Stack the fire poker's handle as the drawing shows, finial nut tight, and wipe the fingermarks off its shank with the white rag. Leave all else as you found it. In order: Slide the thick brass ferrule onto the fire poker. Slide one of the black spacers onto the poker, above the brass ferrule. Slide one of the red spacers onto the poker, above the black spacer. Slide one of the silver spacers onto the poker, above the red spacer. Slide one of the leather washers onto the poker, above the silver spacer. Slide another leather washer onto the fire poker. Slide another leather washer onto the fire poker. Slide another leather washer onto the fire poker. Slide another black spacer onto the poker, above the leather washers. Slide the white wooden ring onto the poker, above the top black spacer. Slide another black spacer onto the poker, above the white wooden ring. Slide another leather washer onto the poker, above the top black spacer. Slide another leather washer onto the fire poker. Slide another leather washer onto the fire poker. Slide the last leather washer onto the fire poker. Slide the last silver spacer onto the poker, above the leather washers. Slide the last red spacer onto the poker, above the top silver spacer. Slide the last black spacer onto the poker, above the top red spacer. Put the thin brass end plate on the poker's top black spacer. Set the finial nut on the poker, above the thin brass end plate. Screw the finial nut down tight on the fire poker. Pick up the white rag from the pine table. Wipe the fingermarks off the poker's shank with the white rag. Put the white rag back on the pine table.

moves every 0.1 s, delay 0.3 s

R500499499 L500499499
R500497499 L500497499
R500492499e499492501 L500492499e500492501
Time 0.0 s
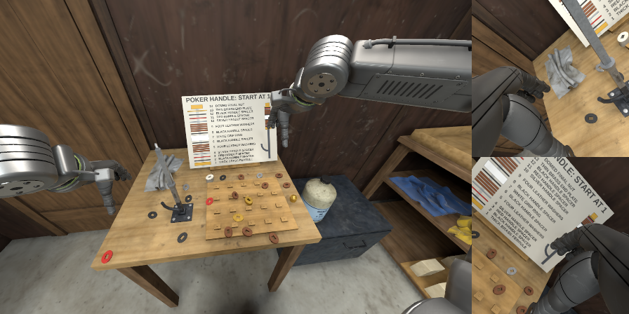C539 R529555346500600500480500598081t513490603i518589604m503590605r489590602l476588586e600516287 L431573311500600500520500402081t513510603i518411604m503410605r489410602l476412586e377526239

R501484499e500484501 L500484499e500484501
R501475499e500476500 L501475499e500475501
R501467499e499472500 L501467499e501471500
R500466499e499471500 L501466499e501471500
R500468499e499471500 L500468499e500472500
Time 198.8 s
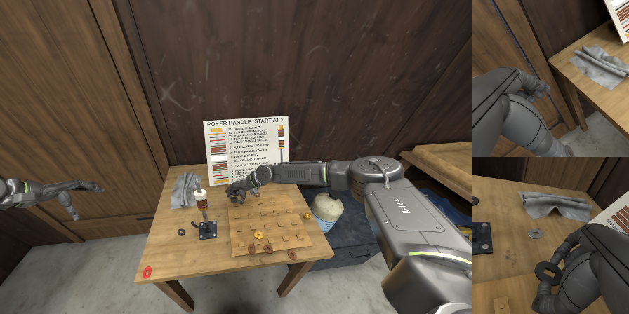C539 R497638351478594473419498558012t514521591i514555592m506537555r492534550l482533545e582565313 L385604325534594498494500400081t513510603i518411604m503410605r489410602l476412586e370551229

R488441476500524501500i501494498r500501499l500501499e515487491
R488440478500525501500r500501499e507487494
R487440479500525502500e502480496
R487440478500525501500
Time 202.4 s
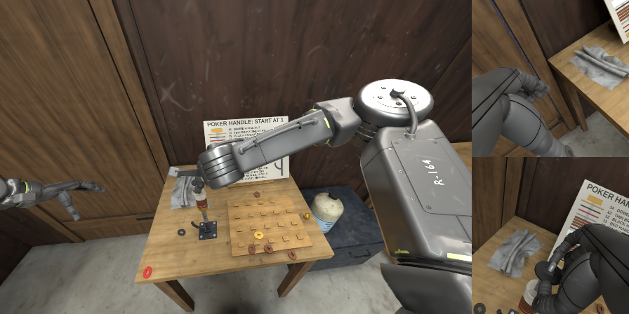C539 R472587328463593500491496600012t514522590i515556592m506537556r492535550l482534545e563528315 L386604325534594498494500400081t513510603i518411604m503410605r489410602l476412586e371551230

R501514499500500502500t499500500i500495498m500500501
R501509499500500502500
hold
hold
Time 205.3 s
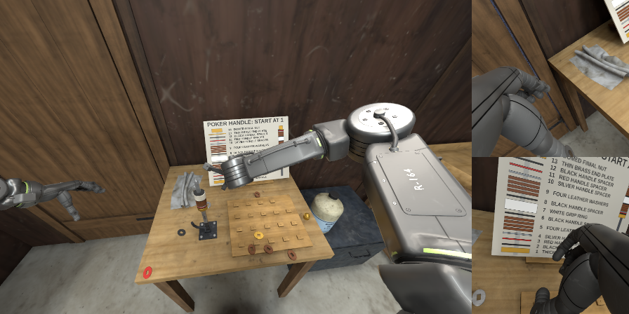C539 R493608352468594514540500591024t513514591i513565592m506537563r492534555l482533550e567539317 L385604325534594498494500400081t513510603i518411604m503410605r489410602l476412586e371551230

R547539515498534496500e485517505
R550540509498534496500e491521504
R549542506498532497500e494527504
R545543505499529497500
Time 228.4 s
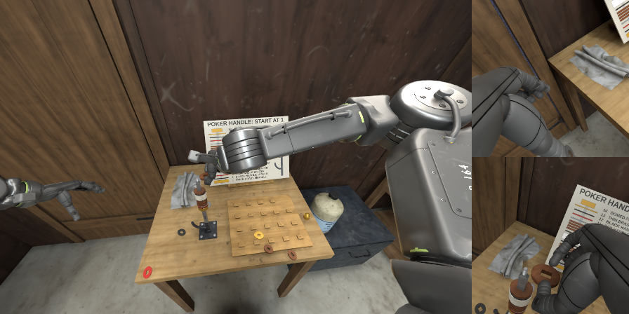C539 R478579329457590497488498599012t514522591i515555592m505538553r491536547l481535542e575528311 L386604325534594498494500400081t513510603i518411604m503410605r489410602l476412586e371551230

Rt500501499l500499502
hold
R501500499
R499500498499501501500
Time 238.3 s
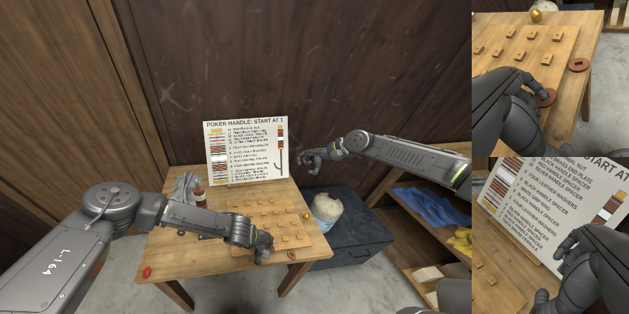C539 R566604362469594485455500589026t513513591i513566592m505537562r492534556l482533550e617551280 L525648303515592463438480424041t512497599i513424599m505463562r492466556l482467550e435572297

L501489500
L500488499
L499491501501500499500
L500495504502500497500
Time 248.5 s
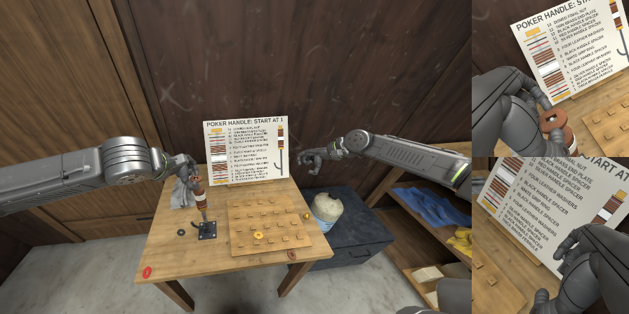C539 R566604362469594485455500589026t513513591i513566592m505537562r492534556l482533550e617551280 L472582329542591503507500400015t513483590i515448592m505463556r491465550l482466545e387550271

L499516498
L500515499
L500510499
L500507499
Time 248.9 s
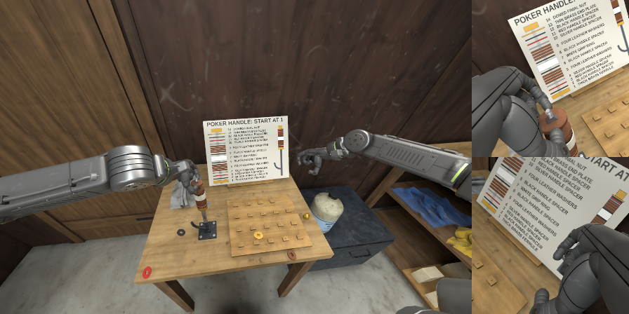C539 R566604362469594485455500589026t513513591i513566592m505537562r492534556l482533550e617551280 L472587329542591503507500400015t513483590i515448592m505463556r491465550l482466545e387552271

hold
hold
hold
Lt500498500i501504498
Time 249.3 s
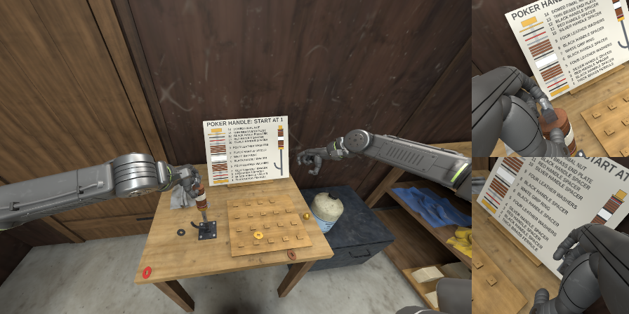C539 R566604362469594485455500589026t513513591i513566592m505537562r492534556l482533550e617551280 L472591329542591503507500400015t513483590i515448592m505463556r491465550l482466545e387555271

hold
L499500499t500497500i501505498m500500499r500499499
Lt500499500i500503499e500497500
R499499498t500497500i500503500 Lr501500500
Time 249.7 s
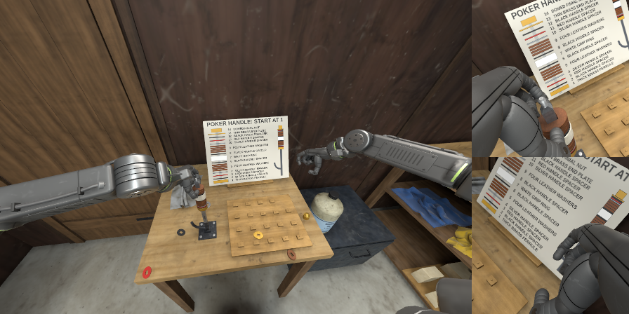C539 R566604363469594485455500589026t513513591i513566592m505537562r492534556l482533550e617551280 L472592329542591503507500400015t513483590i515448591m505463556r491465550l482466545e387555271

R499501496500498500500t499492505i499508505 Li500501500m500500501r500501500
R498503493500494499500t499490508i499510508 L498500499t500501500i501500500m500500501
R496507486500488498500 Lt500502500i500499500
R494510479499482497500 L497500499t500503500i500498500
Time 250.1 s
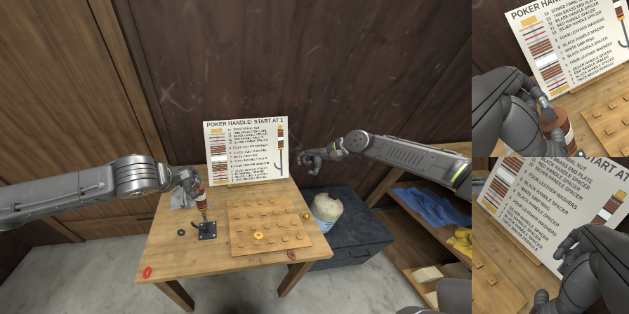C539 R566604362469594485455500589029t513511591i513568592m505537562r492534556l482533550e617551280 L472592329542591503507500400015t514483591i515448592m505463555r492465549l482466545e386555271

R493514472499476497500 Lt499503500i499497500
R492517468499472496500 L497499498t498505500i499493500m500500501r500500501l500500501
R491519465499469496500 L492498497t498505500i499489500m500501503r500500502
R491519464499468496500 L486497497t500502500i499491500m500501504
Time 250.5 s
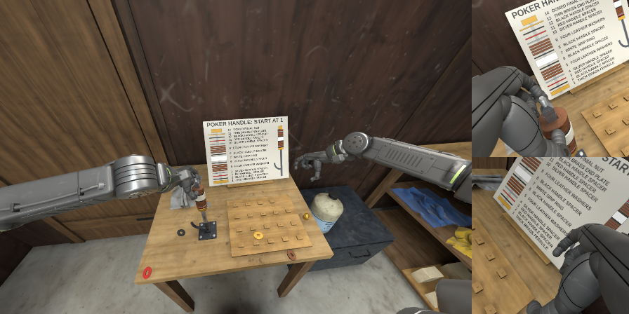C539 R565607358474595481443501582042t512502599i512577600m505537562r492534556l482533550e617552280 L472592329542591503507500400018t514485591i515446592m505463556r491466549l482466545e386554271

R491519463498467496500 L475497497t501499500m500500504r500500502l500500501
R491520463498467495500 L464498497500501501500t501497500m500500503l500500501
R490520463498467495500 L453502497r500500502l500500501
R490520463498467495500 L444505496500502501500l500500501
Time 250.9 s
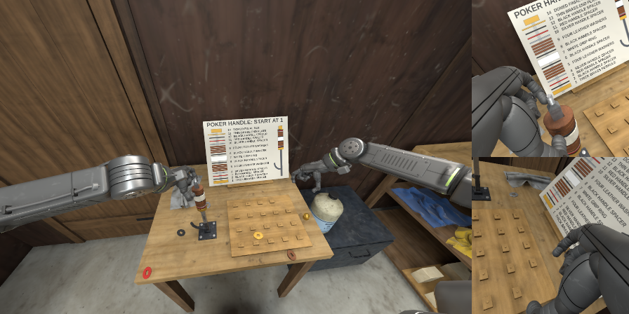C539 R563613347486595473419505559042t512502599i512577600m505537562r492534556l482533550e617553280 L469592329542591503507500400028t512490591i514436592m505464560r491466551l482466546e385554269

R490520462498468495500 L438508496500503502500r500500502l500500501
R491520462498468495500 L434509496500503502500l500500501
R491520462499467496500 L432510496500503502500l500500501
R491520463499467496500e492500513 L431511496500503502500r500500501e490502470
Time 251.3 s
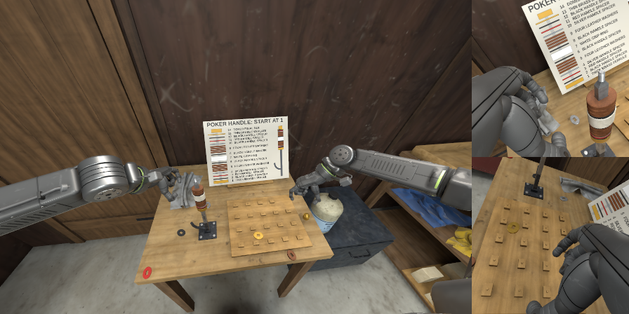C539 R560620335502595469404511526042t512502599i512577600m505537562r492534556l482533550e616554283 L454593328541591502506500400025t513487591i514435592m505464562r491466553l482466547e378555259

R491520462498467496500 L431512496500503502500l501500501e490499462
R492520463498468495500 L431511496500503502500
R493522465498471495500 L430511496500503502500r500501501
R495525468499474496500 L431511496500503503500l500501501
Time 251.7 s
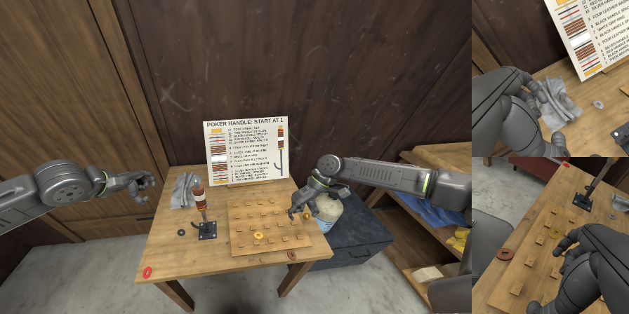C539 R558627324518594472402516490042t512502599i512577600m505537562r492534556l482533550e614555286 L433596328539592500502500400025t513487591i514435592m505464562r491466555l481466549e373556244

R497528475499480497500 L431512496500503503500
R499528481499486499500 L433511496501503503500
R501524488500492499500 L437511496501503503500
R501518494 L444509497
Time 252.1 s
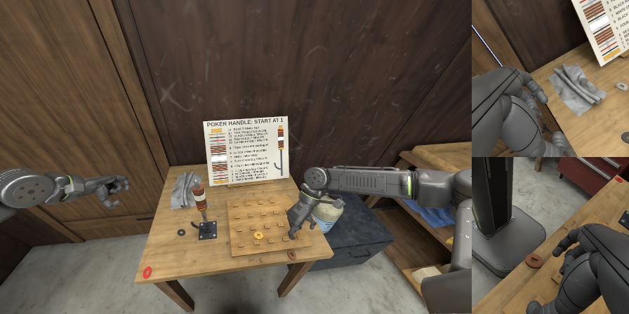C539 R556634313531593478411520460042t512502599i512577600m505537562r492534556l482533550e611555290 L411600327537593499498500400025t513487591i514435592m505464562r492466556l482467550e371556233

R501511497 L457507497500502502500
L470504498
L483502498
hold
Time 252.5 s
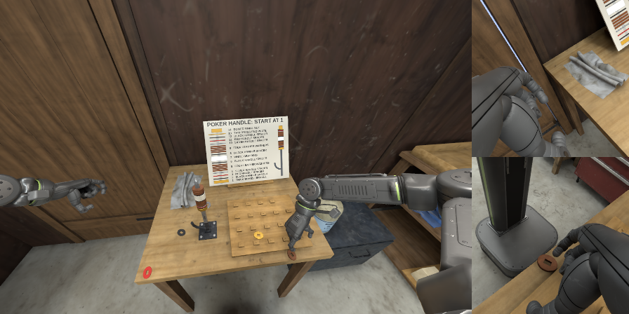C539 R556642310534592480415521451042t512502599i512577600m505537562r492534556l482533550e609558293 L391603326535594498495500400025t513487591i514435592m505464562r492467556l482467550e370557229

hold
hold
hold
hold
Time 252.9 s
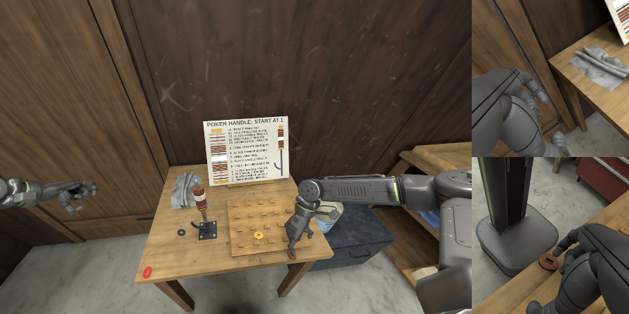C539 R557643310534592481415521451042t512502599i512577600m505537562r492534556l482533550e609559293 L385604326535594498494500400025t513487591i514435592m505464562r492467556l482467550e370558229

hold
R501500500 L502499499
R502500500
L502499499
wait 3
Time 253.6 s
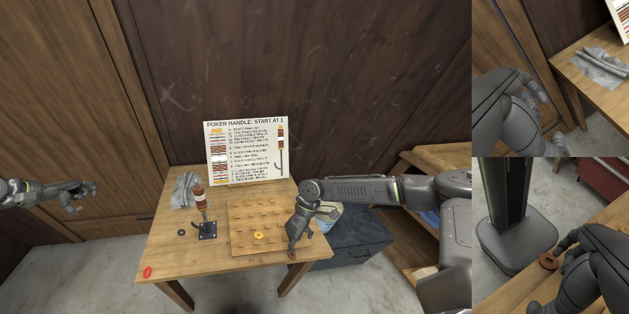C539 R557643310534592481415521451042t512502599i512577600m505537562r492534556l482533550e609559293 L385604326534594498494500400025t513487591i514435592m505464562r492467556l482467550e370558229

R500504499
R500509498499500500500
R499515498
R499519498
R500518498
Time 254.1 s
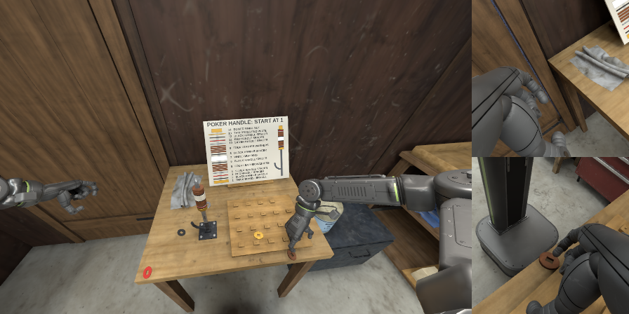C539 R557643310534592481415521451042t512502599i512577600m505537562r492534556l482533550e609559293 L385604326534594498494500400025t513487591i514435592m505464562r492467556l482467550e370558229

R501514498
R504508499
R508503500
R513501501
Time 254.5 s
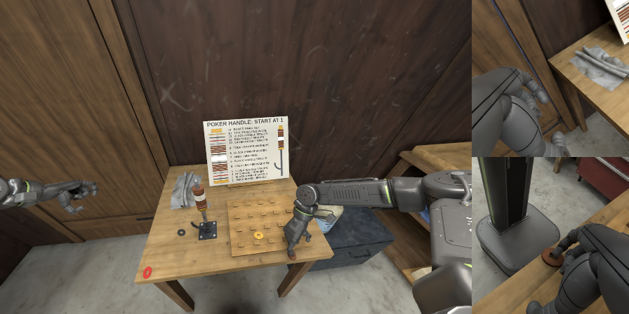C539 R557649309534592480415521451042t512502599i512577600m505537562r492534556l482533550e607561295 L385604326534594498494500400025t513487591i514435592m505464562r492467556l482467550e370557229

R517501501
R520501502500500500500
R521500502
R522500502
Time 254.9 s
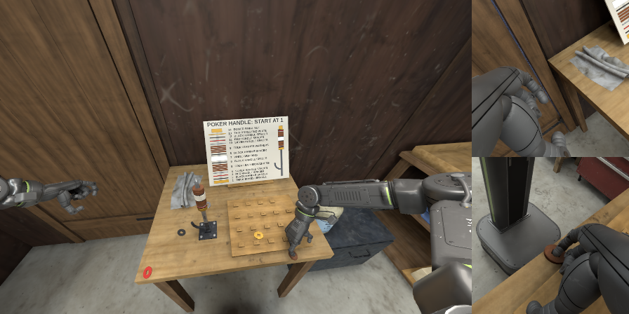C539 R559650310534592480415520451042t512502599i512577599m505537562r492534556l482533550e608562295 L385604326534594498494500400025t513487591i514435592m505464562r492467556l482467550e370558229

R522500502i501499500
R522500502
R522500502
R522500501
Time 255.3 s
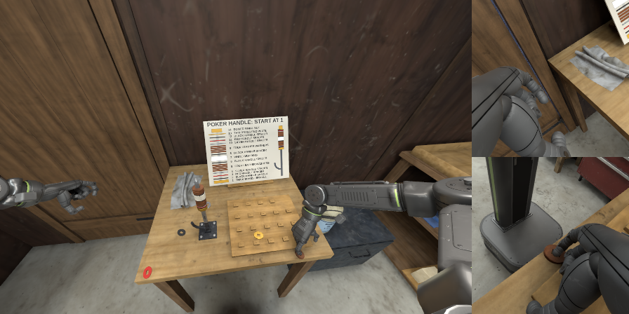C539 R565650310533592480415520451042t512502599i512577599m505537562r492534556l482533550e610562292 L385604326534594498494500400025t513487591i514435592m505464562r492467556l482467550e370558229

R522500501
R521500501
R521500502e504497495
R521500502i499500501e503497496
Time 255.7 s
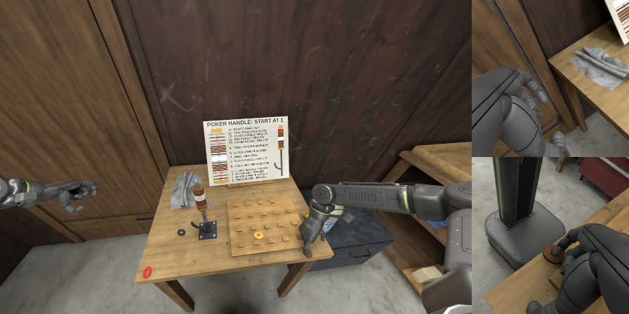C539 R572650311534592480415520451042t512502599i513576599m505537562r492534556l482533550e612562288 L385604326534594498494500400025t513487591i514435592m505464562r492467556l482467550e370558229

R521500502
R519500501
R516499501
R511496500
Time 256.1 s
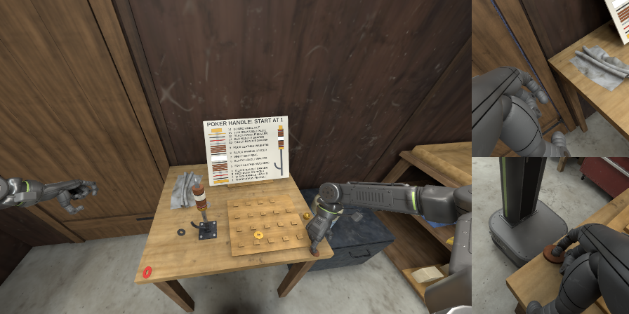C539 R579650312534592480415520451042t512502599i513577600m505537562r492534556l482533550e614561286 L385604326534594498494500400025t513487591i514435592m505464562r492467556l482467550e370558229

R506492500
R503489500i500500499
R501489499
R498491498500500502500
